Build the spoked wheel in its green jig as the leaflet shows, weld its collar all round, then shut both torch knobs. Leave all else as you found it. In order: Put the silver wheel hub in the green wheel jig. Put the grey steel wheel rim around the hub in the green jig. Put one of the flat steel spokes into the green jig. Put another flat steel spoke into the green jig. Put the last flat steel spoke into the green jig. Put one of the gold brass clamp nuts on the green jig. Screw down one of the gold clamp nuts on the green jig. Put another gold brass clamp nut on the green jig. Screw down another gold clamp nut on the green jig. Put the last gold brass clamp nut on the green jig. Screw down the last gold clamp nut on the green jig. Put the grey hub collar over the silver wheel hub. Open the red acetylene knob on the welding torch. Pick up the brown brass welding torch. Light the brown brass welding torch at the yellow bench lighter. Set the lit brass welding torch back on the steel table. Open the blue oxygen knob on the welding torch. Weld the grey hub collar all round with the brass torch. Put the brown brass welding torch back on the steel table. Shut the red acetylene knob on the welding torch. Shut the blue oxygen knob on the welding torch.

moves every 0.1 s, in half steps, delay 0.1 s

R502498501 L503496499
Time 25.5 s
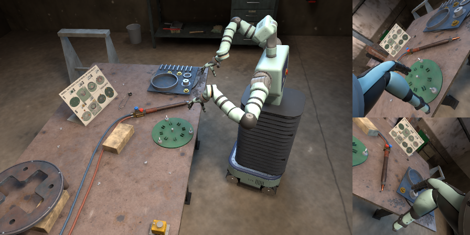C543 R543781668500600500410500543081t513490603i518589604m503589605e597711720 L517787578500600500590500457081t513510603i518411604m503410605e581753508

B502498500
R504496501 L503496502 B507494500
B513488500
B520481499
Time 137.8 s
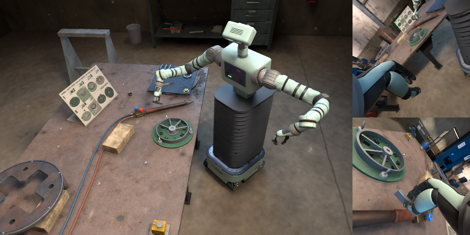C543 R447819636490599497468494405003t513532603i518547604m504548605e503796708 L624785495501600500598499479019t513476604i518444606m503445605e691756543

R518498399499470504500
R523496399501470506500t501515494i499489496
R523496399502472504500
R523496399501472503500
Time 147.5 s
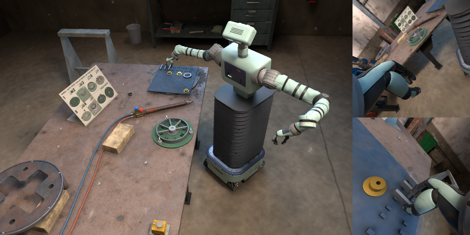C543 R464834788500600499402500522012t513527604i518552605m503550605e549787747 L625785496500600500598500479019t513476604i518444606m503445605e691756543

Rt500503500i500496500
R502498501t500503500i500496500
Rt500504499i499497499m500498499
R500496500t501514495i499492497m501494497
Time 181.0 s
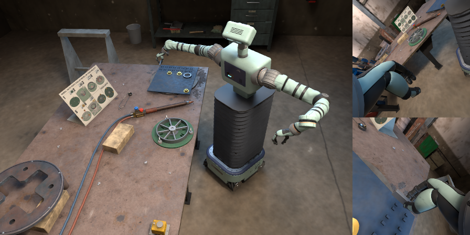C543 R444819780501600500401500516003t513531604i518547605m503548605e535776749 L625784496500600500598499479019t513476604i518444606m503445605e691756543

R493496393497482498500i499493497
R493496393497482498500t501510496
R493496393497482498500m500497498
R494496392495482497500m500497499e492514490
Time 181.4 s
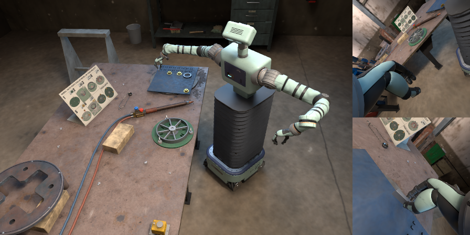C543 R442819756502600500400502503004t513531604i518547605m503548605e537778749 L624785495501600500598499479019t513476604i518444606m503445605e691755543

R494496392497482498500t502513496i499491497m500496499
R497496391496482499500t502515494i499490496m500495498
R503496393496482499500
R507496394497482498500t502514495
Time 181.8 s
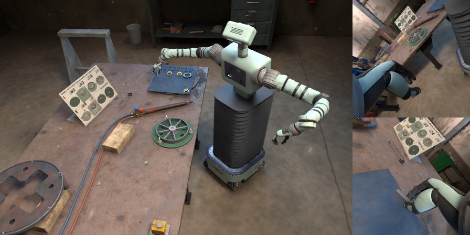C543 R441819732503600499401503490003t513532604i518547605m503548605e534781747 L624785495501600500598499479019t513476604i518444606m503445605e691755543

R510496393497482498500t502513495
R516496395497482498500t501512495i499491496m501496498
R519496394496482499500t501512496e481512485
R520496395496482499500i499492497e478514483
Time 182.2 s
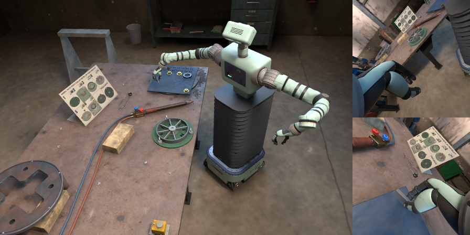C543 R443819709505600498403504477003t513531604i518547605m503547605e530782744 L624785495501600500598499479019t513476604i518444606m503445605e691755543

R523496395497482498500i499491497e472510481
R522496394497482498500t502514495e467508478
R520494395496482499500e463510472
R522496396494482498500t502512496e461512469
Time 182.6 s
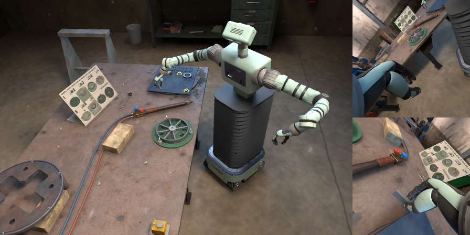C543 R448819685506600497407504464003t513531604i517547605m504548605e523784739 L624785495501600500598499479019t513476604i518444606m503445605e691755543

R522496396497482498500t501511496i500492496e457514464
R520494395497482498500i500492497m500497499e456514458
R522494396496482499500t501510497e458516452
R525496396496482499500t501511496e461520447
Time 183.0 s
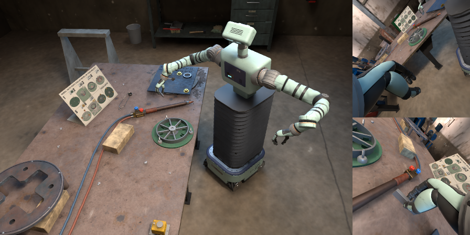C543 R452819662508600496413505452003t513531604i517547605m504548605e513788730 L624785495501600500598499479019t513476604i518444606m503445605e691755543

R526496397496482499500e462522443
R530496399496482499500e465522438
R534496400494482498500t501509497i500493497
R539494401494482498500
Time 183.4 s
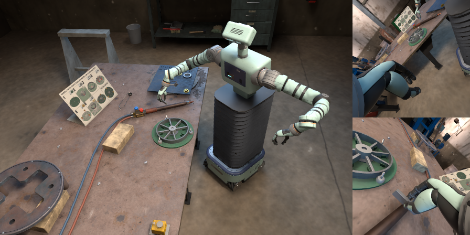C543 R458819638509599495420504440004t513531604i517547605m504548605e506792717 L624785495501600500598499479019t513476604i518444606m503445605e691755543

R542496403496482499500
R544496404496484499500
R545496405496484499500e487522423
R547496406496482499500e492522419
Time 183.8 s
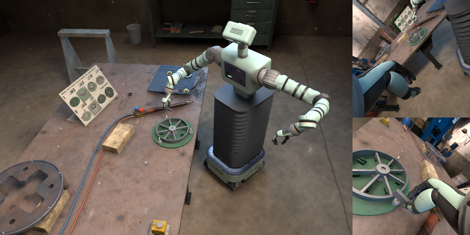C543 R467819616510599493428503430004t513531604i517547605m504548605e501797701 L625785495501600500598499479019t513476604i518444606m503445605e691756543

R545496405496482499500
R544496407496482499500t501510496m500496498
R543496408496484499500
R541498414496484499500
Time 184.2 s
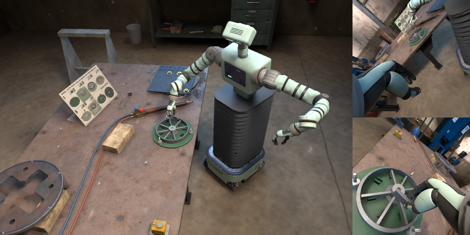C543 R477819594512599493439502421004t513531604i517547605m503548605e499799683 L625785495500600500598499479019t513476604i518444606m503445605e691756543

R538500427496486499500t501512496i500492497
R531504441496490499500t502514495i500490496m500495498
R523510455496492499500t502515495
R515514471497494501500i499490496
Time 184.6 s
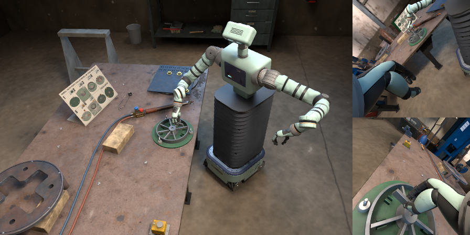C543 R485820578513599492446500416003t513531604i518547605m503548605e501800671 L625785495500600500598500479019t513476604i518444606m503445605e691756543

R510518482497496501500t502514495
R504518493t501513495i498491496
R502516501t501512496i499492497m501496498
R501508503t501511496
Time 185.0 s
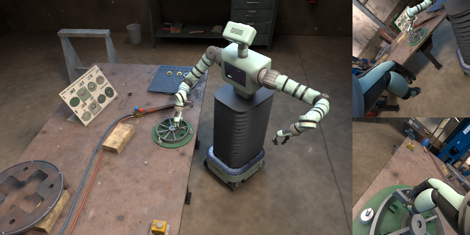C543 R487825574513599491449499414003t513531604i518547605m503547605e502801670 L625785495500600500598500479019t513476604i518444606m503445605e691756543

Rt501510496
Ri499493497
hold
hold
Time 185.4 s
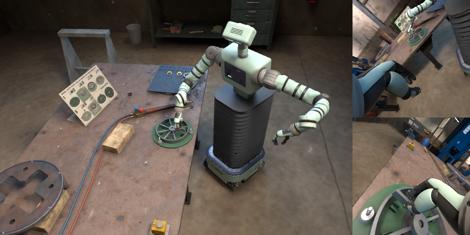C543 R487826574513599491449499414004t513531604i518547605m504547605e502801670 L625785495500600500598500479019t513476604i518444606m503445605e691756543

Rt502513496i499491497
R499496504t502515494i500490496m500495497
hold
Rt502515495
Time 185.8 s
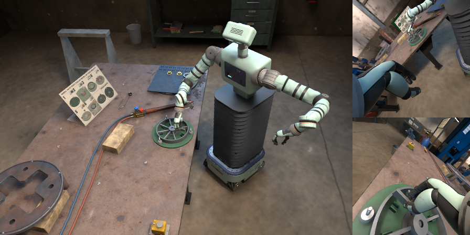C543 R487826575513599491449499414003t513531604i518547605m504547604e502801670 L625785495500600500598500479019t513476604i518444606m503445605e691756543

Rt501514495m500495498
hold
hold
R497502505494500491500t502512496i498492497
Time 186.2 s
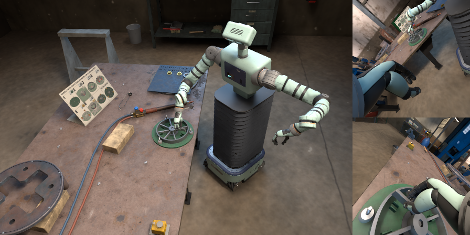C543 R487826575513599491449499414003t513531604i519546605m504548605e502801670 L625785495500600500598500479019t513476604i518444606m503445605e691756543

R496508507491500484500m500496498
R497514508493500488500t502511496
R499516504t501511496i500492497
R497510505
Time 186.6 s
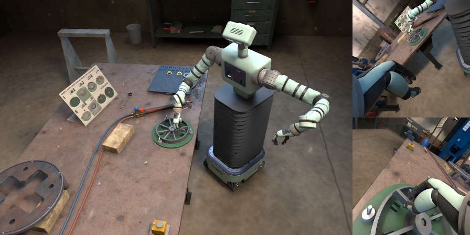C543 R486829575521597487449499414003t513531604i517547605m504547604e503802672 L625785495500600500598500479019t513476604i518444606m503445605e691756543

R496502507501500503500i500493497
R499502504505500511500
R504506501510500517500
R504508498510500517500
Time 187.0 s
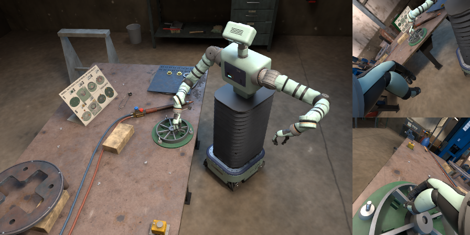C543 R486831576516598489449499414003t513531604i518547605m504547604e504803671 L625785495500600500598500479019t513476604i518444606m503445605e691756543

R503508499508500513500t501512496i499491497
R503512502504500508500
R503516502
R502516501
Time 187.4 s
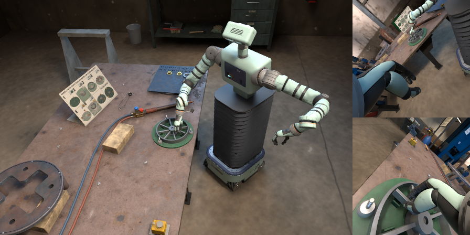C543 R486834575508600495449500414003t513531604i517547605m504547604e505803670 L625785495500600500598500479019t513476604i518444606m503445605e691756543

R502514501
hold
R501502503t501511496i500493497
hold
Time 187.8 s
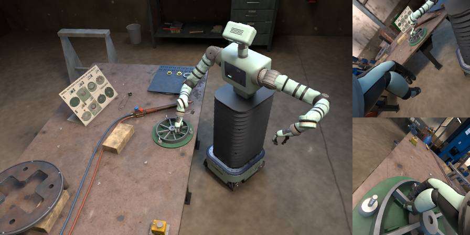C543 R486836575508600494449499414003t513531604i517547605m504547604e505804670 L625785495500600500598500479019t513476604i518444606m503445605e691756543

Rt501510497m500497499
Rt500508497i500495498m500498499
Rt500503500i500498500m500499500
Rt500499500i500501500m500501500
